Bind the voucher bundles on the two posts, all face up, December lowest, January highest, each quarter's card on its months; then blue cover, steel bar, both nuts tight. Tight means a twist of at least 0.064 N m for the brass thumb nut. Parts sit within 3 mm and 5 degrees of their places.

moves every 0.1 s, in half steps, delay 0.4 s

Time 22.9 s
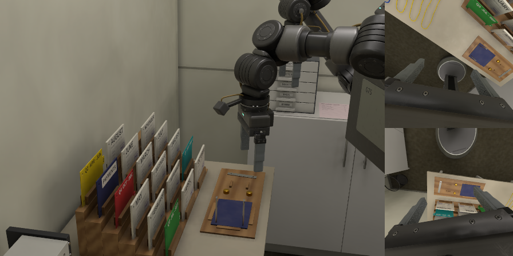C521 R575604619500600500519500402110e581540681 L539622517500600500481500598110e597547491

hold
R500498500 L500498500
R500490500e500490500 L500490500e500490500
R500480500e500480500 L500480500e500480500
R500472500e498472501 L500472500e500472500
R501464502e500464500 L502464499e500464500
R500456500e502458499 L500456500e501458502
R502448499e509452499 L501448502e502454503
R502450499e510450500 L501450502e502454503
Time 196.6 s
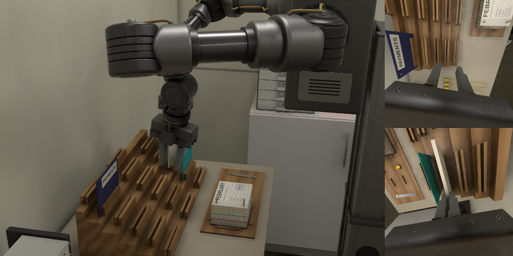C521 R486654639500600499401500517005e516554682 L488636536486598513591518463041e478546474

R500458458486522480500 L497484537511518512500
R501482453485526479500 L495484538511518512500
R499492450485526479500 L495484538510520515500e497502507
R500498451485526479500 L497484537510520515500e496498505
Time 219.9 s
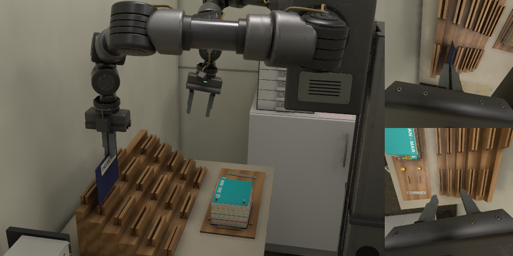C521 R504635627480598492402480494059e521544689 L447634550499600500598501483003e474541502

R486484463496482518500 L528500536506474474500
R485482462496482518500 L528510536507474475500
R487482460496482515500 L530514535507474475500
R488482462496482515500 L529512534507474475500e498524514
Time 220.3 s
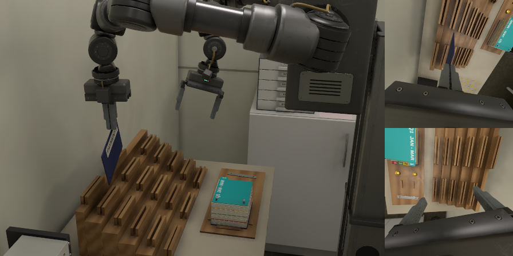C521 R502632619471594485407468481110e519545687 L450617553507600502599494490002e476528502

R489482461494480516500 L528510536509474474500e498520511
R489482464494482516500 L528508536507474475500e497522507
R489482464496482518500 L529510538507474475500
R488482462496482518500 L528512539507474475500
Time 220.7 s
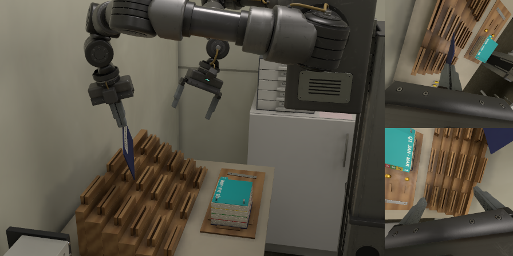C521 R499628611462590477415457470110e517546685 L456619561524596510596475509002e475532506

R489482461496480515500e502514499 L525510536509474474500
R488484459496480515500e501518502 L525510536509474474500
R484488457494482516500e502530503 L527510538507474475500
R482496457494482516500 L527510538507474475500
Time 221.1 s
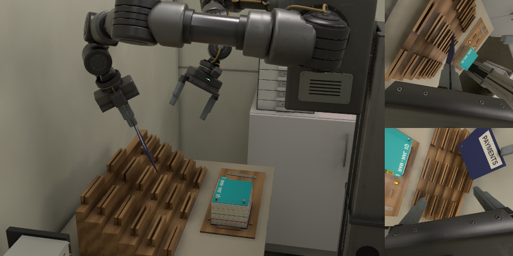C521 R497624603455583468426445461110e517548684 L462621569538590522587457525002e475538508

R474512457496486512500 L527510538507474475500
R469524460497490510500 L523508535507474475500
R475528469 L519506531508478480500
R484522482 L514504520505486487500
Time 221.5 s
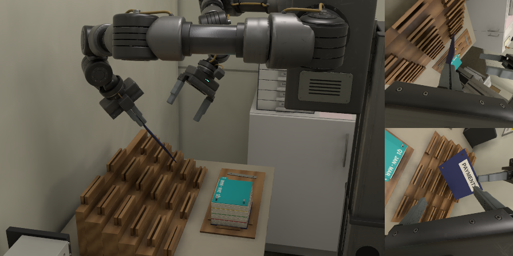C521 R494622594451577459439436453110e517553683 L467623577549580535571441538002e474547508

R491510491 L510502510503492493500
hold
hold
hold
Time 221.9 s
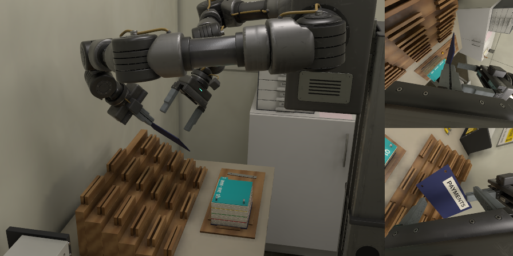C521 R488626586450574455445432451110e517564681 L471625585554570547553428545002e475557505

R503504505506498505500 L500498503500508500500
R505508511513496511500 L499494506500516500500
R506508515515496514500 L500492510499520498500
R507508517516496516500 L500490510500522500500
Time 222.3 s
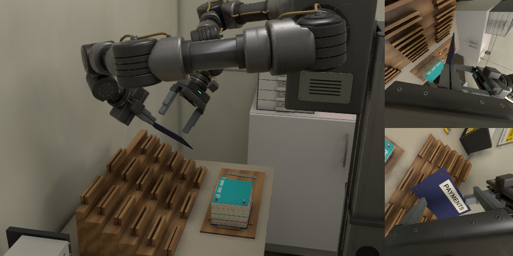C521 R488627585449573454445432451110e517565681 L472625586554569549551427546002e475559504

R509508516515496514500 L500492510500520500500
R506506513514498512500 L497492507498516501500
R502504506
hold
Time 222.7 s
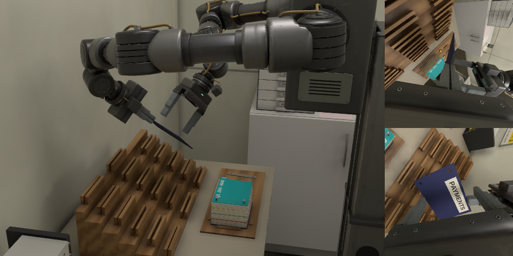C521 R488628588445573459452432444110e516566680 L472624587560568543555427540002e475556512

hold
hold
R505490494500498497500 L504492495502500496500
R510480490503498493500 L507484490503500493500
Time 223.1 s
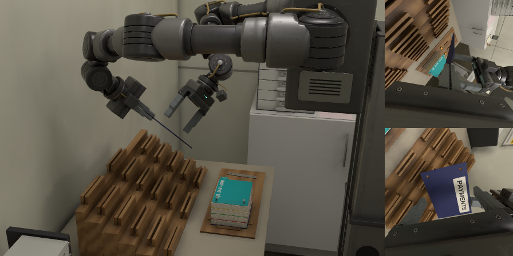C521 R489630590440571464458433438110e515566678 L472623588563569536559427535002e477551524

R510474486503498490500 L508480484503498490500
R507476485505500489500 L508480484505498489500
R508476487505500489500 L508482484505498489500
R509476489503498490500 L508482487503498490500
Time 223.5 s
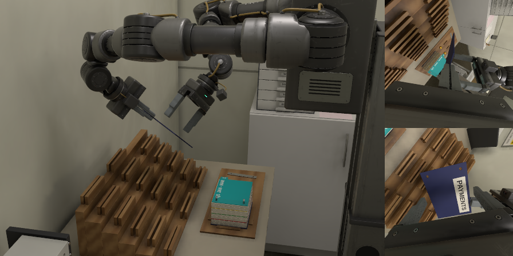C521 R490629590441572464458434438110e514565677 L472622588563568537559427534002e477551523

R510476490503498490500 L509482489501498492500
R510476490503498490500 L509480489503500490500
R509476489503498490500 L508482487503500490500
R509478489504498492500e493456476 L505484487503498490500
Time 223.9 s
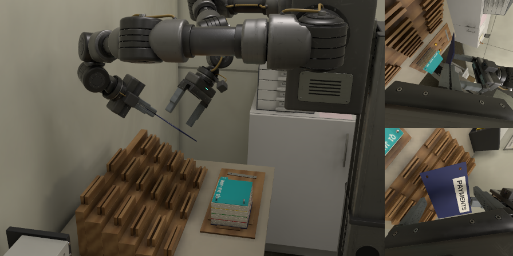C521 R492623586447577465453439436110e508552668 L474618584568562540552421533002e476550519

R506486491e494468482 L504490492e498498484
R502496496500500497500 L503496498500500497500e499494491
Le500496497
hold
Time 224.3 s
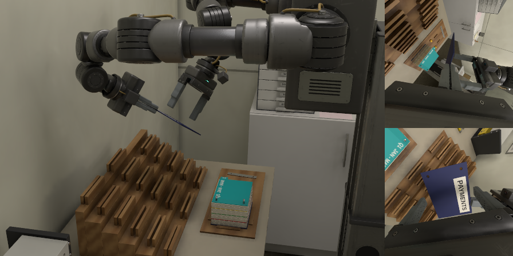C521 R494618585453581466450444434110e506543663 L475614582571556542547417532002e475550515

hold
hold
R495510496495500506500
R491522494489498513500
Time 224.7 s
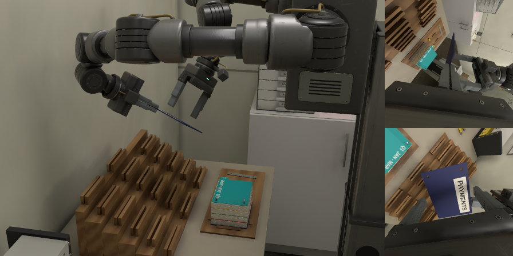C521 R494617584454583467449445433110e505539661 L476613581572555542545416532002e475549513

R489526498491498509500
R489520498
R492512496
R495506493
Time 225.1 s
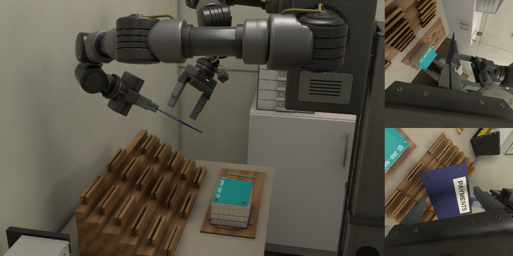C521 R494619583452580465451442435110e505541662 L476613581572555542545416531002e475549513

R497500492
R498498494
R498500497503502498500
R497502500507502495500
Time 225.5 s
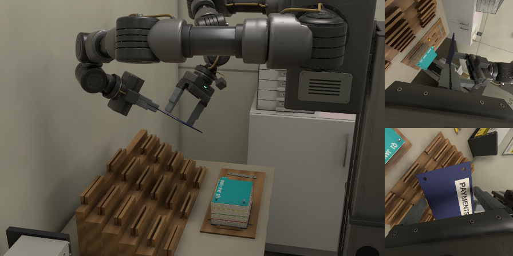C521 R491622583450578462453439436110e507550666 L476613581572555542545416532002e475550513

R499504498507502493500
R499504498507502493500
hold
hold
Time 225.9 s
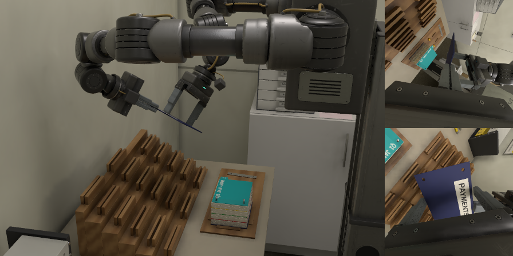C521 R491622582451579464452441435110e506550665 L476613581572555542545416532001e475549513

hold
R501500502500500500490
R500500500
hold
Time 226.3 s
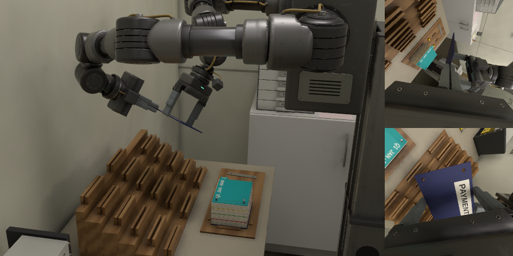C521 R491623581454583468449445433110e504546661 L476613581572555542545416531002e475549513

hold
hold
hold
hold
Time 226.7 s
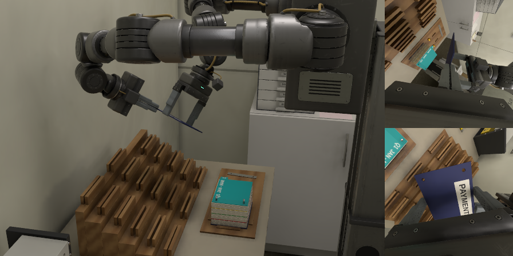C521 R491623582454583468449446433108e504546660 L476613581572555542545416532002e475550513

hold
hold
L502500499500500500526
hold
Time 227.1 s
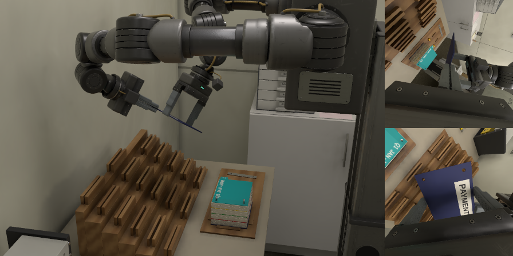C521 R491623582454583468449446433108e504546660 L476613581572555542545416532002e475549513

hold
hold
hold
hold
R503502500 L496498498
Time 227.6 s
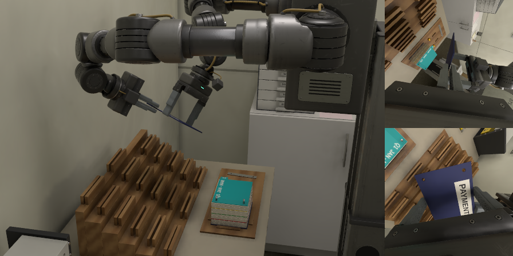C521 R491623582454583468449445433108e504546660 L476613581572555542545416532013e475549513

R509510499500506497500 L481488484500502503500
R518522497500512493500 L471478469500506507500
R529534496501520487500 L484492460500512517500
R537542496501524484500 L505516455500518527500
R538544495503526483500 L518528453499520533500
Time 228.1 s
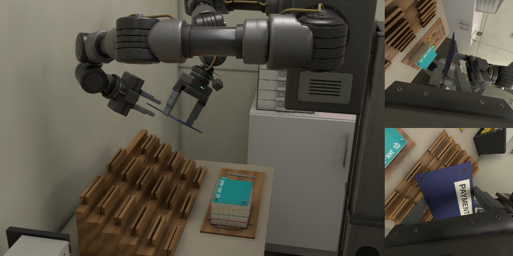C521 R491623582454583468449445433108e504547661 L476613581572555542545416532028e475549513

R540546494503528483500e487496426 L520528452499522533500
R540546494503528483500e486488424 L519526454499522533500
R539546497503526483500e494504436 L519528457499522533500
R540546498503526483500e494524450 L519526457499522533500
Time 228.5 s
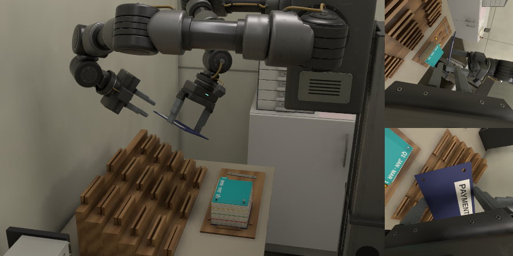C521 R496630581457586473437450441108e502548652 L473613573568563536557423528028e474543509

R540546498500528483500e500530458 L517526458500522532500
R539546497500528483500 L517526458500522532500
R540546494503526483500 L517528458498522531500
R540546494503526483500 L516526457499522533500
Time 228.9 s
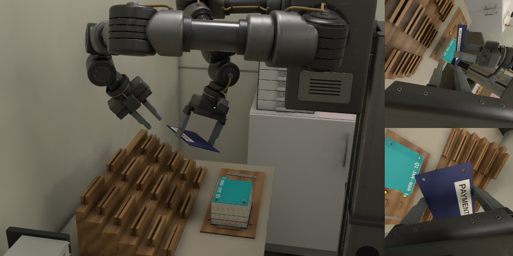C521 R504640580464592483420460455108e499549638 L477619563556579526578440517028e474541497

R541546495500528483500 L516524457499522533500
R541544495500528483500 L517524458498522531500
R543544494501526484500 L517524458499522533500
R541546495501526484500 L517524458500522532500
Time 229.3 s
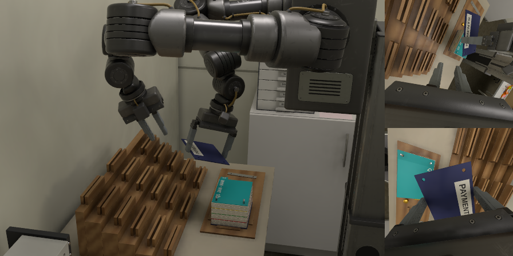C521 R512649580472595490409470470108e499556630 L480624556541589518590457505028e475539488

R541544495502528482500 L517524458500522532500
R540542494502526482500 L515524460499522530500e504504485
R538542495501524484500 L515522462499520530500e503506490
R531534495500520490500 L512518469499516526500e501508494
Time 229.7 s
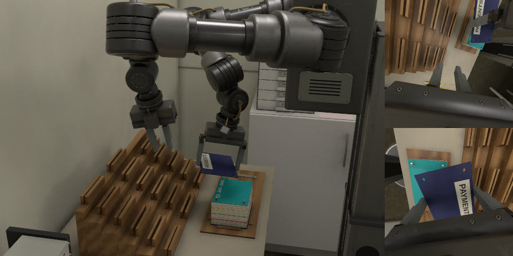C521 R522660578484599496402483491108e501565625 L484630545518598512598483488028e476538481

R522524497501514492500 L511514477499512520500
R513512498501508494500 L506508488500508510500
L501502494
hold
